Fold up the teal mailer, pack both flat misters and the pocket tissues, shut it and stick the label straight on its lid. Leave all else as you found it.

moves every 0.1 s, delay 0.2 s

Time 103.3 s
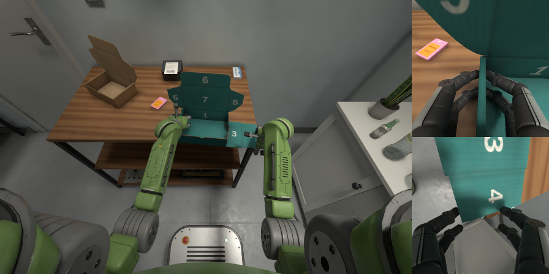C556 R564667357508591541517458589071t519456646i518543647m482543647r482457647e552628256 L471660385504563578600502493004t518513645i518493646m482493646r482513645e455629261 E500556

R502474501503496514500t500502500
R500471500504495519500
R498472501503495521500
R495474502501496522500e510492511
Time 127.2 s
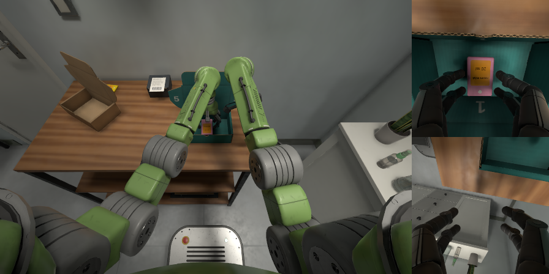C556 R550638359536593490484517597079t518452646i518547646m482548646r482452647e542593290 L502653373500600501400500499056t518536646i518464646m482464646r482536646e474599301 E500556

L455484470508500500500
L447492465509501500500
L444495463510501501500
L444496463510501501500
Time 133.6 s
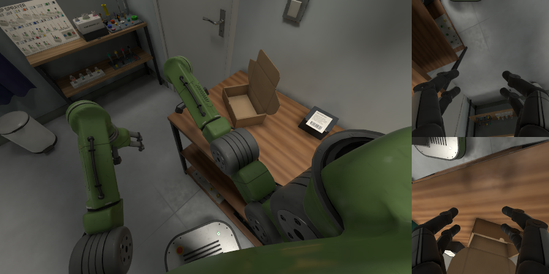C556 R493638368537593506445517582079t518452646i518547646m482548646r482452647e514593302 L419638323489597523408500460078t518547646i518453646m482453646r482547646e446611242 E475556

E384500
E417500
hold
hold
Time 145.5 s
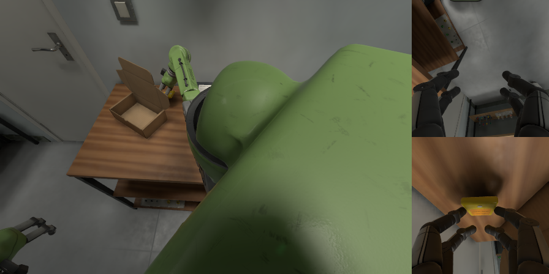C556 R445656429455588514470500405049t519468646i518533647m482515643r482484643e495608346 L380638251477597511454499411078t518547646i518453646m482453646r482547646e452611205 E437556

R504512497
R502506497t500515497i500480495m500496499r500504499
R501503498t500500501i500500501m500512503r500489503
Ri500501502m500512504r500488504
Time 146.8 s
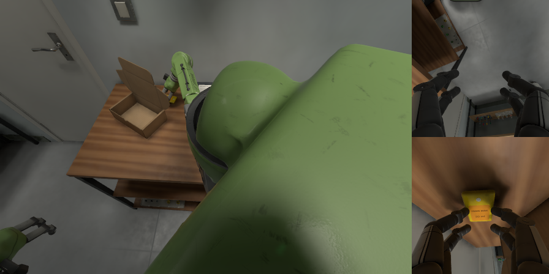C556 R447662429455588514470500404038t518473647i518527647m482527647r482473647e496610345 L380638251477597511454499411078t518547646i518453646m482453646r482547646e452611205 E437556

R500506498
R500506497
hold
R500506498
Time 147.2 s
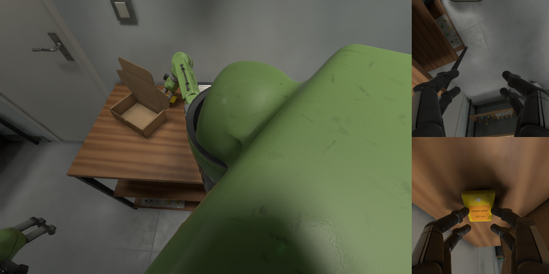C556 R447662429455588515470500404038t519473647i518527647m482527647r482473647e496610346 L380638251477597511454500411078t518547646i518453646m482453646r482547646e452611205 E437556

Rt500501499i500502501
R500506498t500500499i500503501m500501500r500499500
R500507498t500493500i500509501m500506500r500493500
Rt500487500i500515501m500511500r500489500
R500508498t499486500i500517501
Rt499490500i500515500
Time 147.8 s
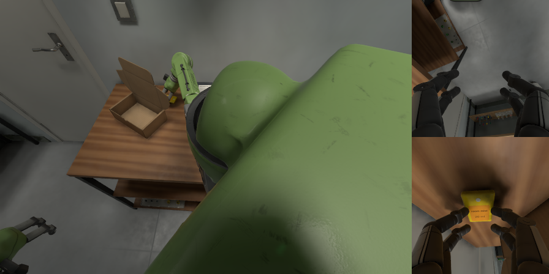C556 R446662429455588514470500405039t519472646i518527646m482529647r482472647e495610346 L380638251477597511454500411078t518547646i518453646m482453646r482547646e452611205 E437556

R500501498t500499500i500504500
R500502497t501503500i500501500
Rr500499500
Rt500502500i500500501
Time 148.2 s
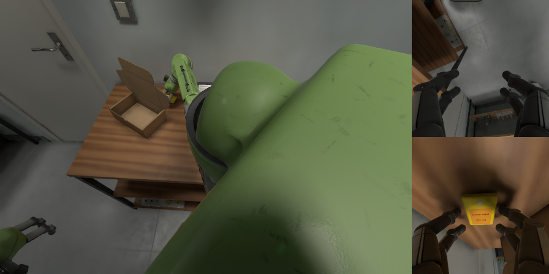C556 R447664428455588514470500404067t518458646i518541646m482538646r482463647e496611345 L380638251477597511454499411078t518547646i518453646m482453646r482547646e452611204 E437556

hold
hold
R500501499500499500500t500504500i500497500m500496500r500504500
R500501499500498500500t500505500i500495500m500495500r500505500
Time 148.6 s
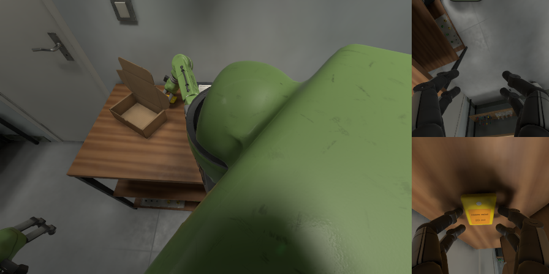C556 R447664429455588514470500404062t518461646i518540647m482538646r482462647e496611345 L380638251477597511454499411078t518547646i518453646m482453646r482547646e452611205 E437556

Rt500505500m500495500r500505500
Rt500504500i500495500m500496500r500504500
hold
R501500499501500499500
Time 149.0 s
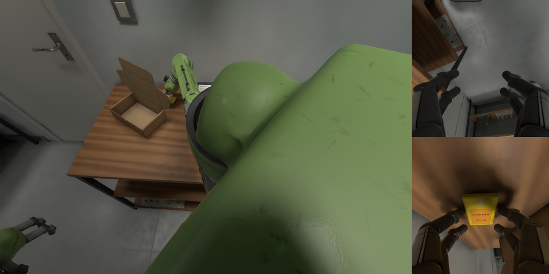C556 R446665429454588513472499404057t518466646i518539646m482533647r482467647e496610346 L380638251477597511454499411078t518547646i518453646m482453646r482547646e452611205 E437556

R502500498500504498500t500502500m500496499r500504499
R504500496499510496500t500506499i500490499m500491498r500509498
R508500492498517494500t500510498i500485498m500486497r500514497
R513500488497522492500i500487498m500489498
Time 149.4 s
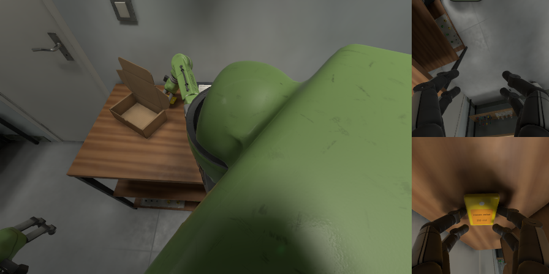C556 R447665428456589514468499405053t518468646i518538646m482530646r482470646e495610345 L380638251477597511454499411078t518547646i518453646m482453646r482547646e452611205 E437556

R517500484496523492500t500508499i500490499m500496500r500505500
R519500483495522492500t500506499i500493499m500502501r500498501
R519500485496517494500t500505499i500495499m500505501r500495501
R517500487497511496500t500504499i500496500m500506501r500494501
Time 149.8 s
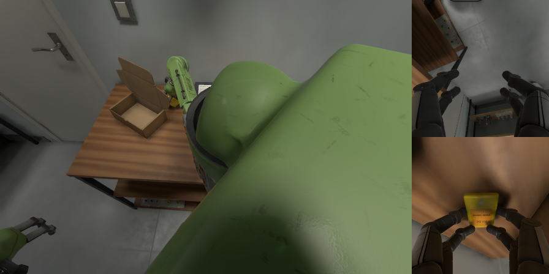C556 R453665424471594520442500419050t518469647i518536646m482519644r482481644e495615339 L380638251477597511454499411078t518547646i518453646m482453646r482547646e452611205 E437556

R511500492499506498500t500503499i500496500m500505501r500495501
Rt500502500i500496500m500504501r500496501
R501500498i500497500m500503501
Rr500497501
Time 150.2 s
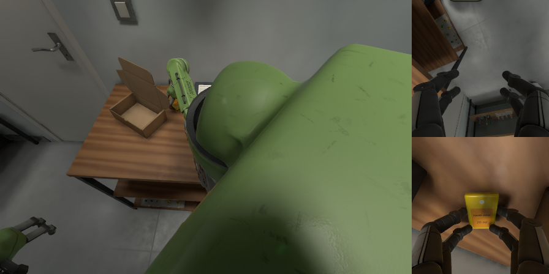C556 R459665420479595521430500428052t518469646i518537646m482525645r482476646e496618334 L380638251477597511454499411078t518547646i518453646m482453646r482547646e452611205 E437556

Rt500501500i500498500r500498501
Ri500499500m500501500r500499500
R500499499t500499500i500501500r500501499
Rr500500499
R499499498t500498500i500502500m500502500r500498500
R498499498498500498500t500497500i500503500m500504500r500497500
R498500499495500496500t500494500i500507500m500509501r500492501
R497501500493500493500t500493500i500508500m500516501r500488501
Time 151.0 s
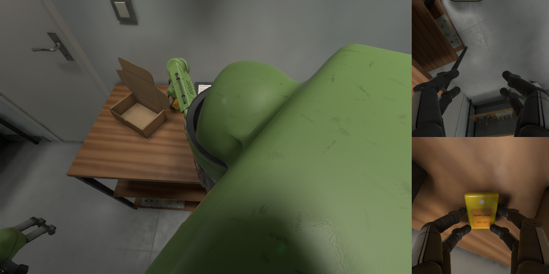C556 R459665420479595521430500428055t518468647i518538647m482526645r482474646e496618334 L380638251477597511454499411078t518547646i518453646m482453646r482547646e452611205 E437556

R497502500491500491500i500504500m500518501
R498504499491500490500i500499500m500518501
R499506499491500490500i500497500m500516501r500497500
R499507498492499492500i500496500m500515502
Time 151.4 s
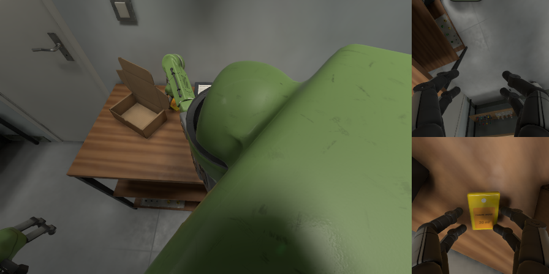C556 R458665420487598512430500428069t518460647i518545647m482534645r482463647e492611340 L380638251477597511454499411078t518547646i518453646m482453646r482547646e452611205 E437556

R499508498494499493500i500495500m500515502
Rm500515503
R500509496498500497500i500496500m500516503
R500509496499500498500i500496500m500516503
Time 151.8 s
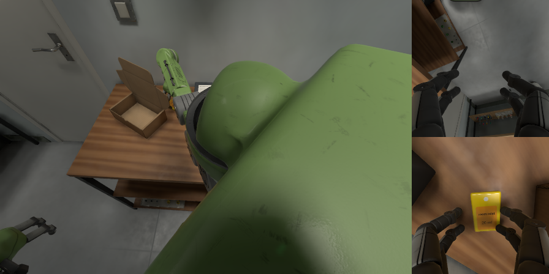C556 R457665421497600502430499428068t518460647i518544647m482537644r482461647e487602348 L380638251477597511454500411078t518547646i518453646m482453646r482547646e452611205 E437556

Rm500517503
hold
Rm500495500
R502505498m500488499
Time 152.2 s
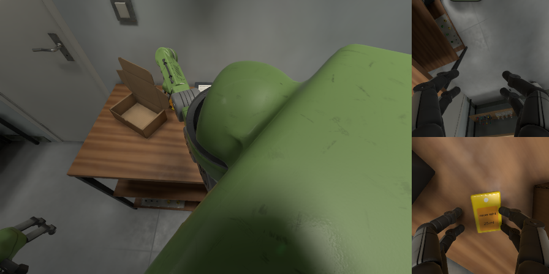C556 R457665421498600500430498428065t518460647i518540646m482550647r482460647e486600349 L380638251477597511454500411078t518547646i518453646m482453646r482547646e452611206 E437556

R502499499i500500502m500488499
R502496498m500492499
R500494497i500502502m500493500
R497494494m500495500
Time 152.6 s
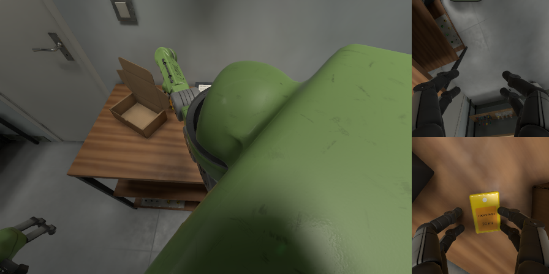C556 R457664420499600499430499428063t518460647i518539646m482545647r482460647e487600349 L380638251477597511454499411078t518547646i518453646m482453646r482547646e452611205 E437556

R493496492501498500500i500501500m500498500
R494502492501497500500i500499499m500501500
R497506496
R500509498
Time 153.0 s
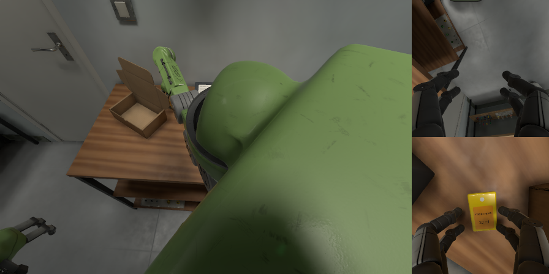C556 R456663418500600500431500427065t518460647i518541648m482538647r482460647e486601346 L380638251477597511454499411078t518547646i518453647m482453646r482547646e452611204 E437556

R501508499
R501505499
hold
hold
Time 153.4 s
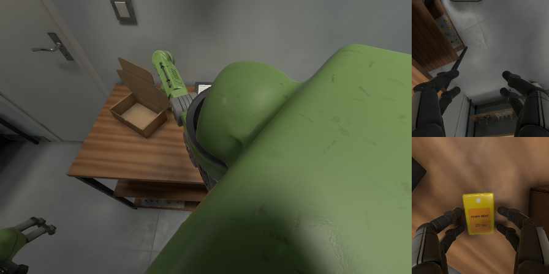C556 R455667417500600501432500426064t518460647i518540647m482540647r482460647e486603346 L380638251477597511454499411078t518547646i518453646m482453646r482547646e452611205 E437556

hold
Rt500501500r500501500
R501501498t500506500i500494500m500494500r500506500
Rt500512500i500488500m500488500r500512500
R502501498t500512500m500488500r500512500
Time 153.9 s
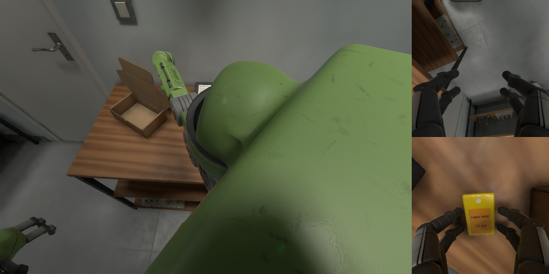C556 R455667418499600501432500426063t518460647i518540646m482540647r482461647e486603346 L380638251477597511454499411078t518547646i518453646m482453646r482547646e452611205 E437556

Rt500502499i500497499m500497499r500503499
Rt500505498i500491498m500491498r500507498
Rt500510497i500484497m500484496r500514496
R501501498t500511497i500483497m500482496r500516496
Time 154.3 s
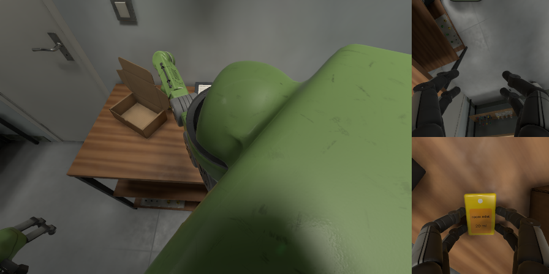C556 R455667418499600501432500426052t518467647i518535646m482535647r482467647e486603346 L380638251477597511454499411078t518547646i518453646m482453646r482547646e452611205 E437556

Ri500484497r500515497
hold
Rm500484497
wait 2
R509483507506501502500
R518466515512501505500
R522454520516501508500
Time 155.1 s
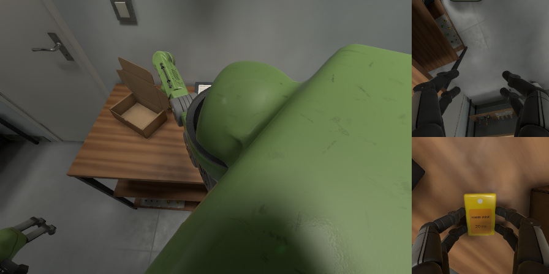C556 R455667417499600500432500426050t518468646i518534646m482534646r482468646e486603346 L380638251477597511454499411078t518547646i518453646m482453646r482547646e452611205 E437556

R521454518516501508500
R520454514515501507500
R518455507512501506500
R516455495510501505500
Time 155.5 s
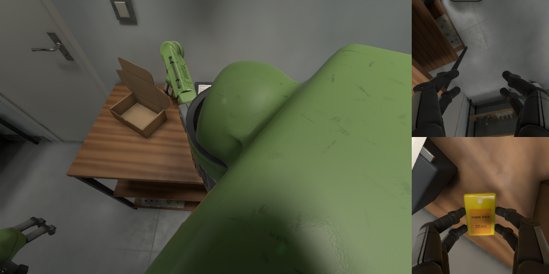C556 R463651425490597520431507428050t518468646i518534646m482534646r482468646e493607341 L380638251477597511454499411078t518547646i518453646m482453646r482547646e452611204 E437556

R514454484508501504500e510503486
R513453470505501503500e508503484
R511452460503500502500
R509452453501500501500
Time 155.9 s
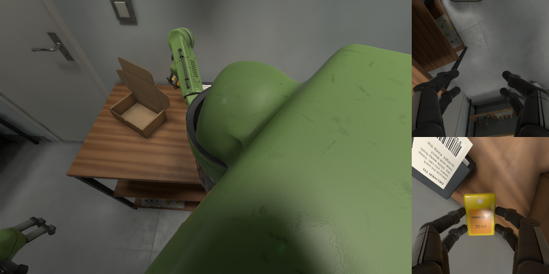C556 R469633425483592535429513431050t518468646i518533646m482534646r482468646e498608336 L380638251477597511454499411078t518547646i518453646m482453646r482547646e452611204 E437556

R508453450500500501500
R504454450501500501500
R499457452503500502500
R488462454508500502500
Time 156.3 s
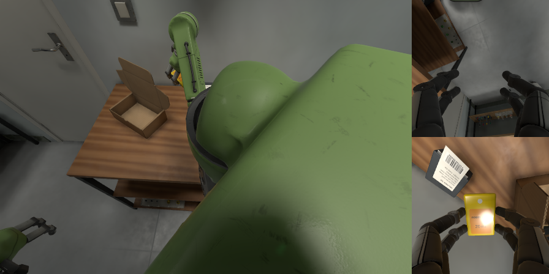C556 R473613407481590539428514432050t518468646i518533646m482534646r482468646e501606326 L380638251477597511454499411078t518547646i518453646m482453646r482547646e452611205 E437556

R477469457513500502500
R464478461518500502500
R454486463521499503500
R450496462521499503500
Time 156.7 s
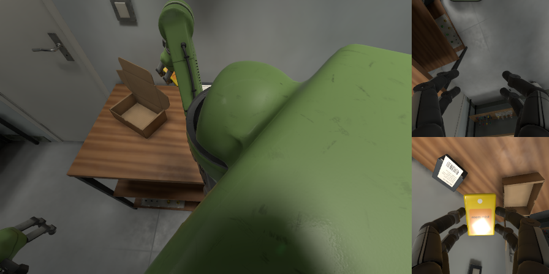C556 R469597389478584550427520434050t518468646i518533646m482534646r482468646e501604313 L380638251477597511454499411078t518547646i518453646m482453646r482547646e452611205 E437556

R452505460517499503500e486533469
R459513456509499501500
R466520452502500500500
R473527449495500500500
